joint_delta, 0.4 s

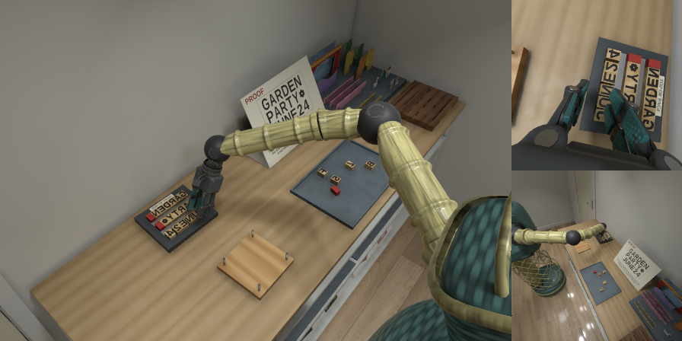R joints 100 36 61 80 -55 -54 -60, 881 -147 87, 2 42 -91, 100 -3 1, 38. Torso joints 697. Base. Camera 124 343 1149, 50 -50 -71, -70 -71 1

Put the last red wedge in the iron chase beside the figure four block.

R537628463596478503493500 B500500500
